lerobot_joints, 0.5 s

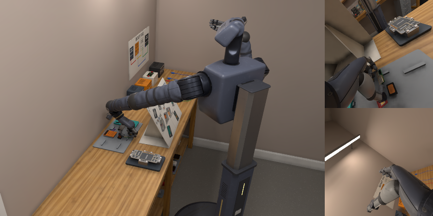R joints 35 34 18 130 48 -69 97, 527 -295 633, 63 77 11, 77 -64 5, 96, tips 15 -12 123, 21 106 124, 4 106 125, -13 107 122, -28 104 102. L joints 58 28 -86 27 -71 94 40, 492 330 7, -10 5 -99, 71 70 -4, 31, tips 16 -15 108, 16 -79 109, 6 -43 74, -10 -41 66, -22 -39 60. Torso joints 827. Base. Camera -921 1058 1135, 71 -49 -50, -55 -83 4
{"right_j1.pos": 34.7, "right_j2.pos": 33.6, "right_j3.pos": 18.1, "right_j4.pos": 129.6, "right_j5.pos": 47.7, "right_j6.pos": -68.6, "right_j7.pos": 97.5, "right_grip.pos": 100, "right_thumb_x.pos": 14.9, "right_thumb_y.pos": -12.1, "right_thumb_z.pos": 123.1, "right_index_x.pos": 21.1, "right_index_y.pos": 105.6, "right_index_z.pos": 124.2, "right_middle_x.pos": 3.9, "right_middle_y.pos": 106.3, "right_middle_z.pos": 125.3, "right_ring_x.pos": -12.5, "right_ring_y.pos": 106.7, "right_ring_z.pos": 121.6, "right_little_x.pos": -28.1, "right_little_y.pos": 104.4, "right_little_z.pos": 102.2, "left_j1.pos": 58.4, "left_j2.pos": 27.6, "left_j3.pos": -86.0, "left_j4.pos": 27.2, "left_j5.pos": -71.0, "left_j6.pos": 93.6, "left_j7.pos": 40.4, "left_grip.pos": 33, "left_thumb_x.pos": 16.3, "left_thumb_y.pos": -14.9, "left_thumb_z.pos": 107.7, "left_index_x.pos": 15.9, "left_index_y.pos": -79.1, "left_index_z.pos": 108.7, "left_middle_x.pos": 5.8, "left_middle_y.pos": -43.3, "left_middle_z.pos": 74.4, "left_ring_x.pos": -9.7, "left_ring_y.pos": -40.6, "left_ring_z.pos": 66.1, "left_little_x.pos": -21.6, "left_little_y.pos": -38.8, "left_little_z.pos": 59.6, "t1.pos": 826.8, "forward.pos": 0.0, "left.pos": 0.0, "turn_left.pos": 0.0}

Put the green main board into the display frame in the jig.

{"right_j1.pos": 34.7, "right_j2.pos": 33.6, "right_j3.pos": 18.1, "right_j4.pos": 129.6, "right_j5.pos": 47.7, "right_j6.pos": -68.6, "right_j7.pos": 97.5, "right_grip.pos": 100, "right_thumb_x.pos": 14.9, "right_thumb_y.pos": -12.0, "right_thumb_z.pos": 123.1, "right_index_x.pos": 21.1, "right_index_y.pos": 105.6, "right_index_z.pos": 124.2, "right_middle_x.pos": 3.9, "right_middle_y.pos": 106.3, "right_middle_z.pos": 125.3, "right_ring_x.pos": -12.6, "right_ring_y.pos": 106.7, "right_ring_z.pos": 121.6, "right_little_x.pos": -28.1, "right_little_y.pos": 104.3, "right_little_z.pos": 102.2, "left_j1.pos": 58.4, "left_j2.pos": 27.6, "left_j3.pos": -86.1, "left_j4.pos": 27.2, "left_j5.pos": -71.0, "left_j6.pos": 93.6, "left_j7.pos": 40.4, "left_grip.pos": 20, "left_thumb_x.pos": 17.3, "left_thumb_y.pos": -22.1, "left_thumb_z.pos": 106.0, "left_index_x.pos": 16.8, "left_index_y.pos": -69.4, "left_index_z.pos": 107.7, "left_middle_x.pos": 5.8, "left_middle_y.pos": -43.3, "left_middle_z.pos": 73.7, "left_ring_x.pos": -9.7, "left_ring_y.pos": -40.9, "left_ring_z.pos": 66.2, "left_little_x.pos": -21.4, "left_little_y.pos": -38.8, "left_little_z.pos": 59.6, "t1.pos": 826.8, "forward.pos": -0.2, "left.pos": 0.0, "turn_left.pos": 0.0}
